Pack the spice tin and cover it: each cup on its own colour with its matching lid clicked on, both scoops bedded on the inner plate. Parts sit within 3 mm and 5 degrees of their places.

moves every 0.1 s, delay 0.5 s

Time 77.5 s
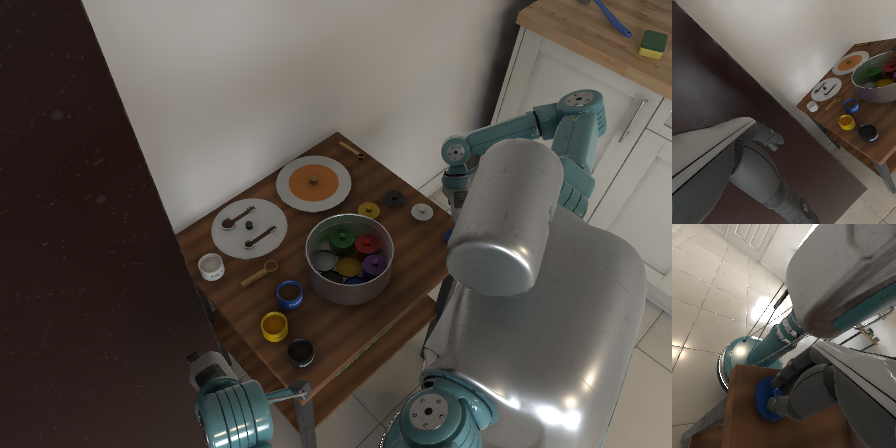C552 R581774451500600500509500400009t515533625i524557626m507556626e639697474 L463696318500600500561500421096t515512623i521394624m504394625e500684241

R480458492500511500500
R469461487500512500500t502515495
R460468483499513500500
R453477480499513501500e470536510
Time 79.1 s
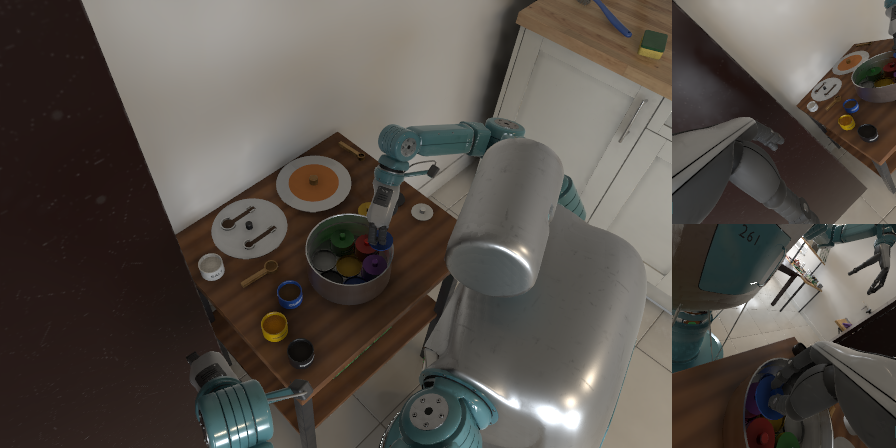C552 R524747428501600500453501412006t516535624i524556625m507557625e594720476 L463696318500600500561500421096t515512623i521394624m504394625e500684241

R448510479500514501500
R451518481500513501500
R457527483500513501500
R471532489500511501500
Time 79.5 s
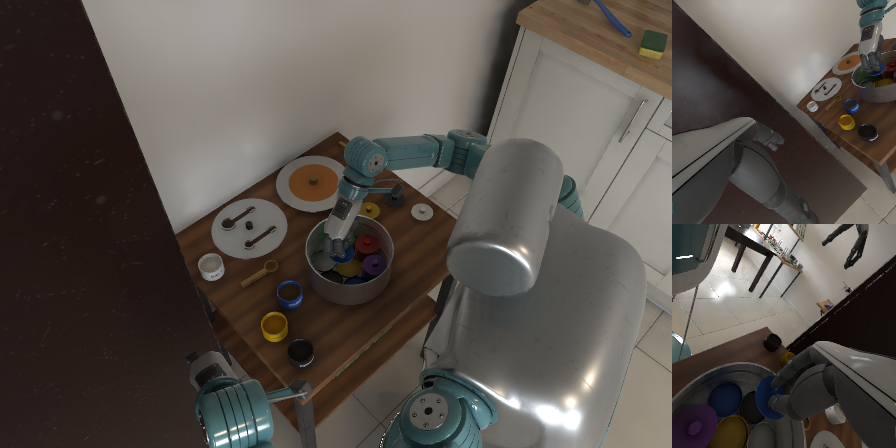C552 R504746419501600500439501421006t516535624i524556625m507557625e578722471 L463696318500600500561500421096t515512623i521394624m504394625e500684241

R485532495500509500500
R495522499
R499509500500502501500
hold
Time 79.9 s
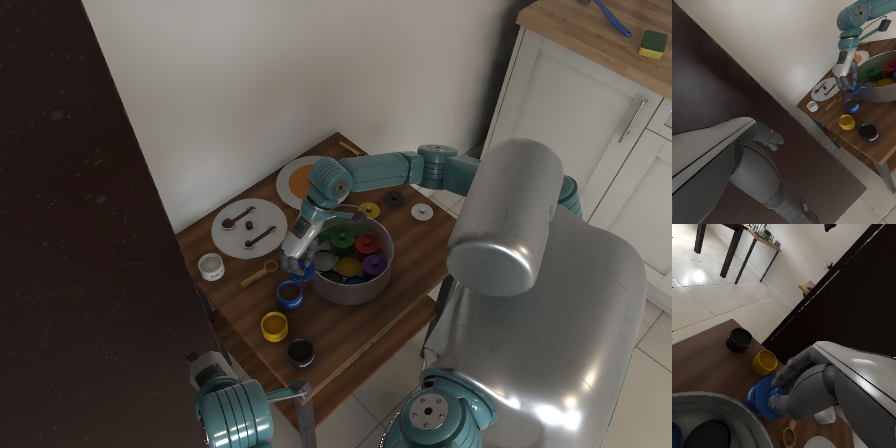C552 R481752409501600500423501436006t516535624i524556625m507557625e558724458 L463696318500600500561500421096t515512623i521394624m504394625e500684241

hold
hold
R500500501
hold
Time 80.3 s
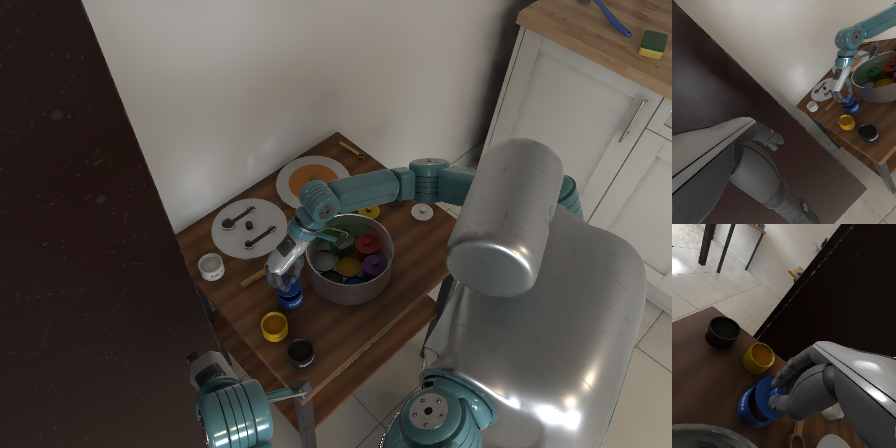C552 R477761408501600500418500443006t516535624i524556625m507557625e557728455 L463696318500600500561500421096t515512623i521394624m504394625e500684241

R500500501
R500500501
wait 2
R500507501
R500514501
R501514501
R501511500500500501500
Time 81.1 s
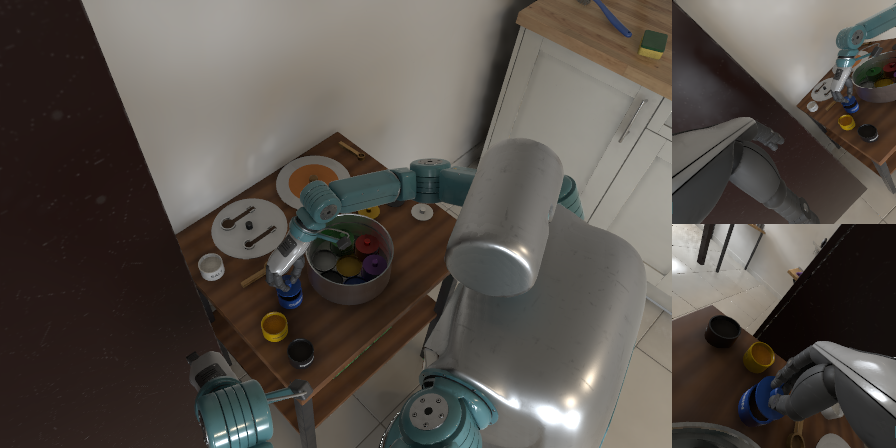C552 R477761408500600500418500443006t516535624i524556625m507557625e558728455 L463696318500600500561500421096t515512623i521394624m504394625e500684241

R500509500
R500509500
R500510500
R500513500
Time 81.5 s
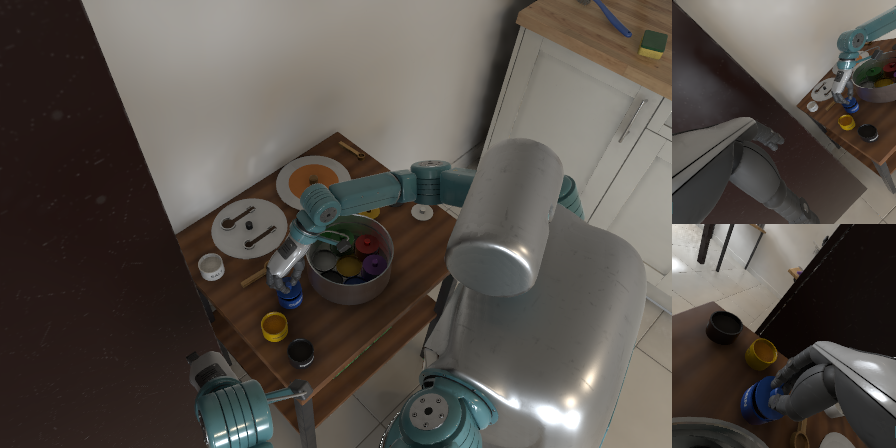C552 R477765408500600500418500443006t516535624i524556625m507557625e558729454 L463696318500600500561500421096t515512623i521394624m504394625e500684241

hold
hold
R501505500e500499502
R501498500
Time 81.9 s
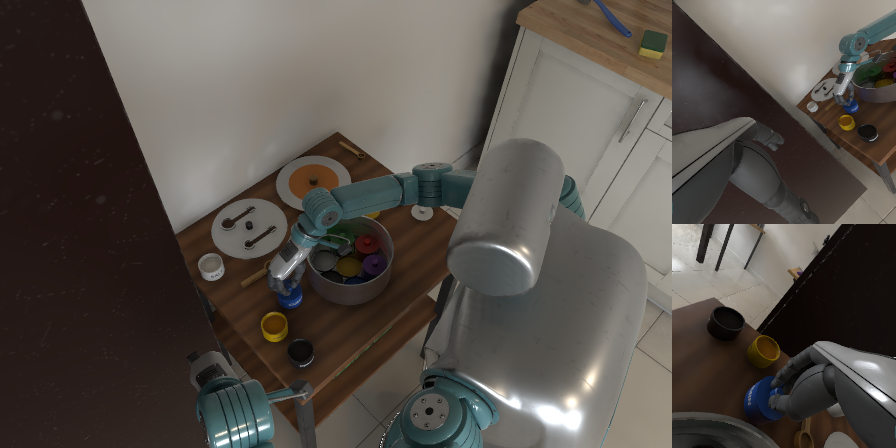C552 R477767408499600500418499443006t516535624i524556625m507556625e560730454 L463696318500600500561500421096t515512623i521394624m504394625e500684241

R501487500500501500500
R502474500500502500500
R504461500500505500500
R507453501500508500500
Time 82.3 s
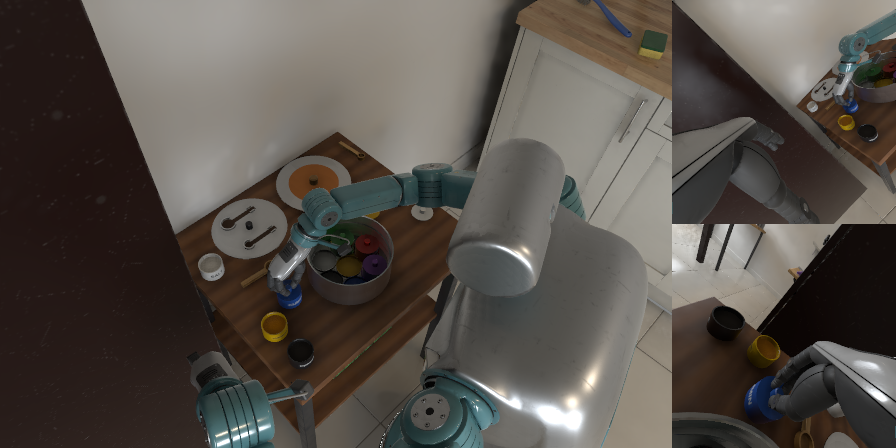C552 R477767408499600500418499443006t516535624i524556625m507556625e559730454 L463696318500600500561500421096t515512623i521394624m504394625e500684241

R519453503500509500500
R532460505500510500500
R544475507500510499500
R551489508500510499500
